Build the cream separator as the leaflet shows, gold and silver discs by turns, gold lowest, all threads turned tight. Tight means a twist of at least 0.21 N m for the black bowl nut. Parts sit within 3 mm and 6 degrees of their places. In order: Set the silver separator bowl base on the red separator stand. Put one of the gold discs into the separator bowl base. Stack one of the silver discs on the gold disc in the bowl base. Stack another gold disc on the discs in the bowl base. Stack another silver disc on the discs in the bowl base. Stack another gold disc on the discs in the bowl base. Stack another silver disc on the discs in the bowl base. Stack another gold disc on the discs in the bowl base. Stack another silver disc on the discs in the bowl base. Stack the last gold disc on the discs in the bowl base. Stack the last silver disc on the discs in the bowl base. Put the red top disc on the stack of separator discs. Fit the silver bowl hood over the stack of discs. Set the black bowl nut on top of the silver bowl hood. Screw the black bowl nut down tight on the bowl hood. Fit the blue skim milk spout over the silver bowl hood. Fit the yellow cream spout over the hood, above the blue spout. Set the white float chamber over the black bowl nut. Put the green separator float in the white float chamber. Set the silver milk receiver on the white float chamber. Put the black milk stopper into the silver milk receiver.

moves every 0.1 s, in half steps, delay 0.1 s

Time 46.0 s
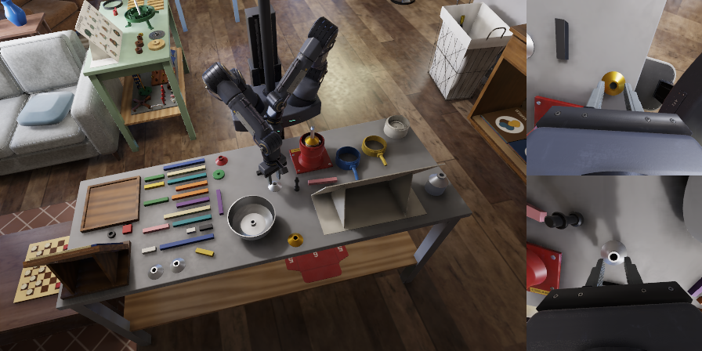C552 R488783458500600500420500440036e442681505 L484781512481598492463500593035e542667542

L501498502
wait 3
R501498502
hold
hold
R502512503 L501512502
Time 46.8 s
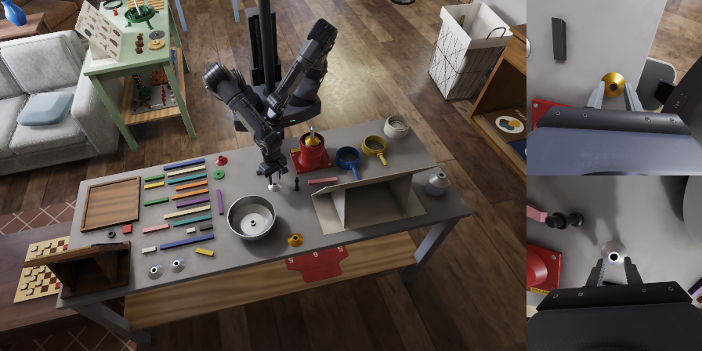C552 R488782458500600500420500440036e442681505 L484782512481598492463500593035e542667542

R501526502 L501526502
R501532502 L503532500
R500526500 L501526502
R500514503 L501514502
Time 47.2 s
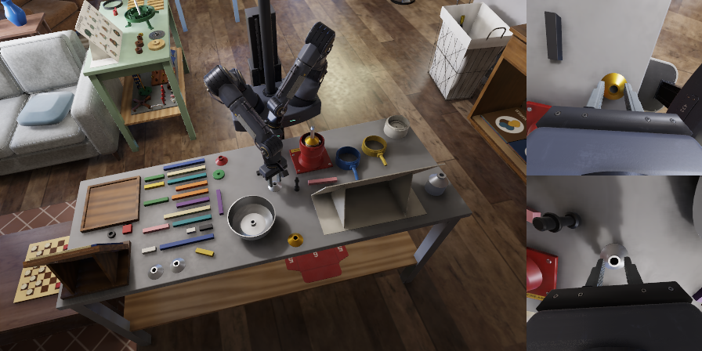C552 R489788458500600500420500440036e443683504 L484787512481598493463500593035e540669539

R500504503 L501504502
hold
R501498502500502500464 L500500503499500498465
hold
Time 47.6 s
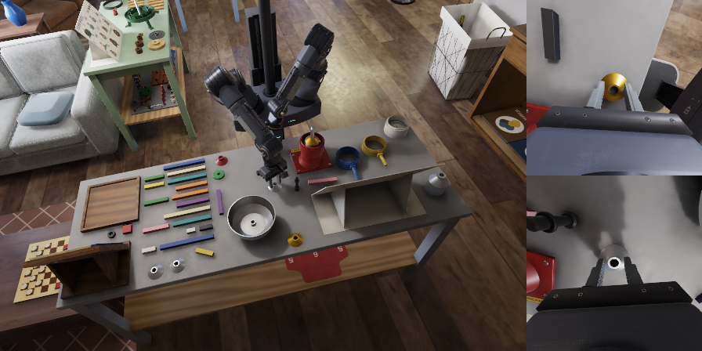C552 R488789458500600500420500440036e443684503 L484789512481598492463500593035e539670538

L500498503500500500500
hold
hold
hold
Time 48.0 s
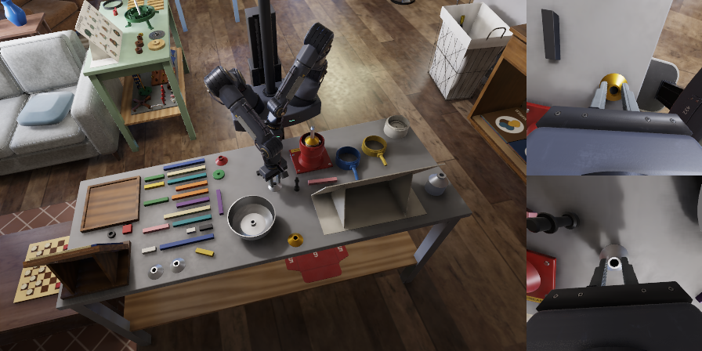C552 R489789458500600500420500441026e443684503 L484788512481598492463500593025e538669539

R501498502 L500498500
R501480502 L500482500
R503458505498498501500 L504458502500498500500
R512430514498496501500 L521434505500496500500
R523414523500496500500 L541422510500492500500
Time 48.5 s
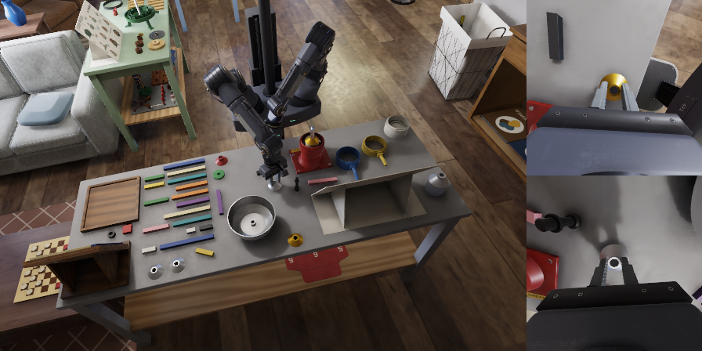C552 R489785458500600500420500440026e443682505 L484784511481598492463500593025e541668541

R535404529500494500500 L570430512500488500500
R542408536500492500500 L589452516500484500500
R549412542500490500500 L602470517500480500500
R551414545500490500500e510476525 L609482519500478500500
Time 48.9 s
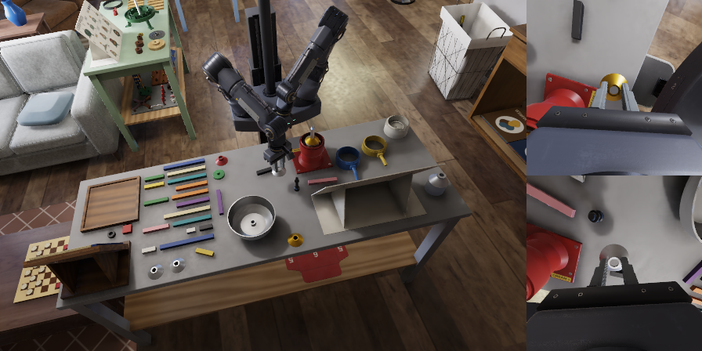C552 R495766464500600499423500437026e443674512 L497771514481598490455500589025e555661554

R555412547500490500500 L611488520500478500500
R554416546500490500500 L607488518500480500500
R555416547501488502500 L610488518500480497500
R553420548501488502500 L606488519500480497500
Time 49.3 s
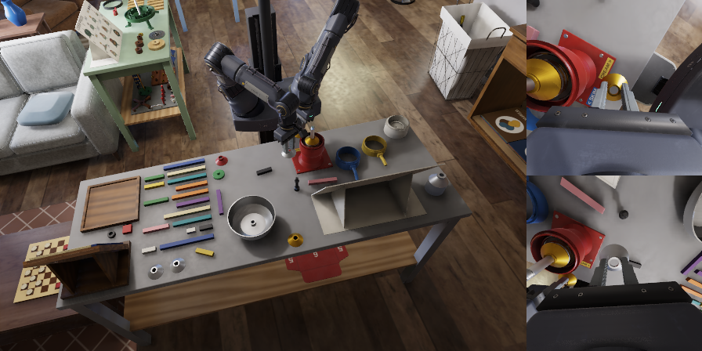C552 R507748473500600499428500431026e446669518 L521767517482598487442500581025e567657570

R558424552502488499500 L607488518500478500500
R563436556502490499500 L607488518500478500500
R568458560500490500500 L609490519502480499500
R568482560500490500500 L607488518500480497500
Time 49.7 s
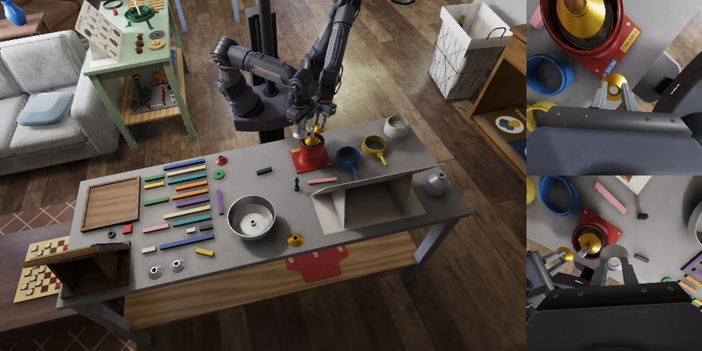C552 R519732484500600500434500425026e452666522 L544765520485598485430500571025e571656585

R552504547500492500500 L609488517499478498500
R532516529 L609488519499478498500
R512514514 L609488519500478500500
L605486517502480499500
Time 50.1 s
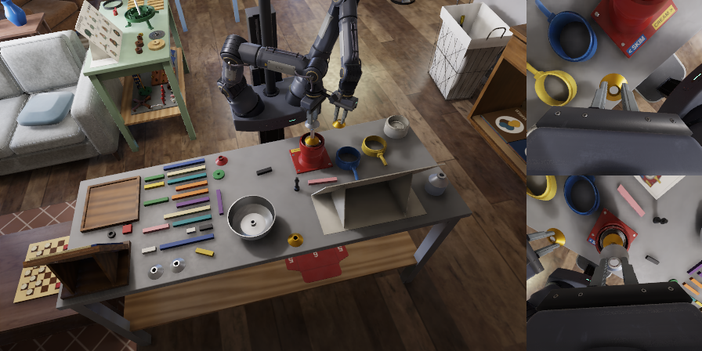C552 R531732493499600500438500422026e460667524 L567763524487598483420500560025e570656594

L606486516500480497500
R497498500 L607488518499480498500
L609488519500478500500
L609488519500478500500
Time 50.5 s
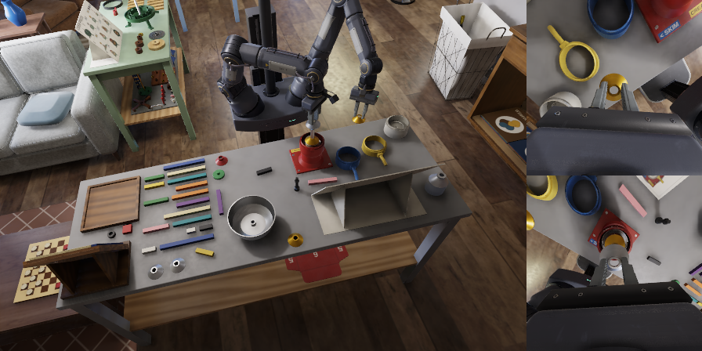C552 R531732493500600500438500422026e460667524 L590761527490598481412500547025e570656596

L603488518500480497500
L596490519500482497500
L574490515500486500500
L548492510500490500500
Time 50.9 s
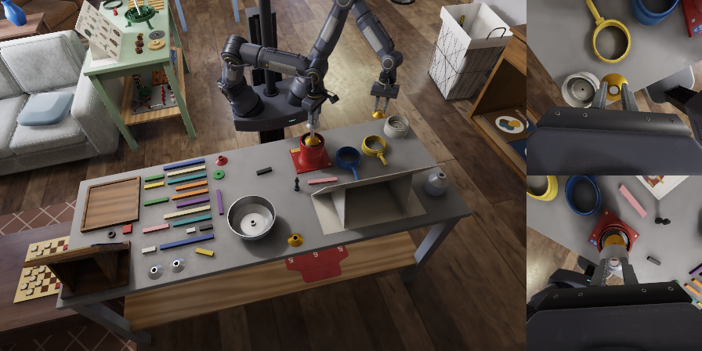C552 R532732493500600500438500422026e460667524 L613758531493598480406500533025e574657592

L525494504
L506498501
hold
hold
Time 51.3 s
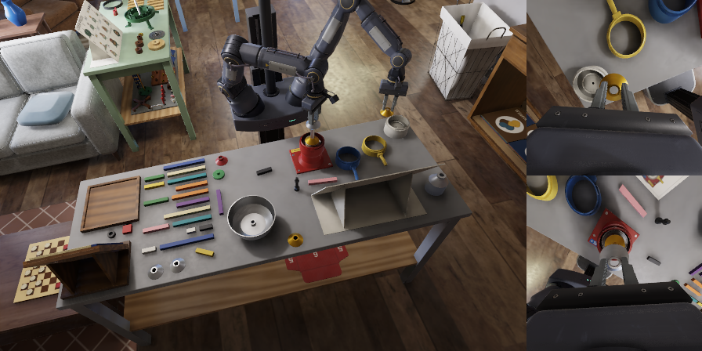C552 R531732493500600500438500422026e460667524 L620758532494598480404500529025e575658590

hold
hold
R497500502
R494500502 L496496501
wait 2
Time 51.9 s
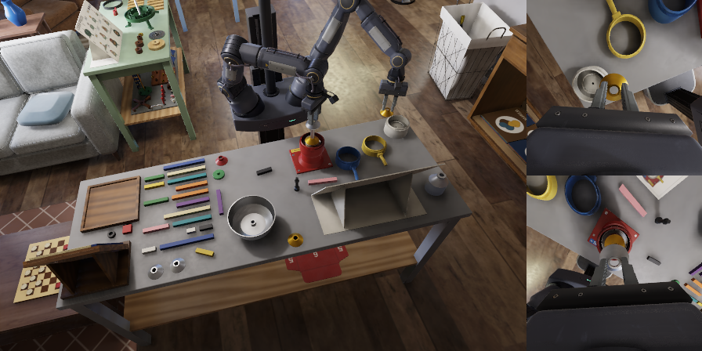C552 R531733493500600500438500422026e459667524 L619758532494598480404500529025e575658590

hold
R498514501499498498500
R498530501
R498534501
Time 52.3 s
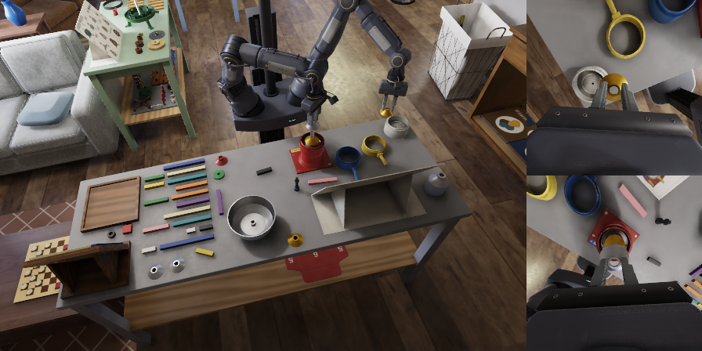C552 R531735493500600500438500421026e459667524 L619758532494598480404500529025e575658590

R498530501
R498526501
R497528502
R498536501
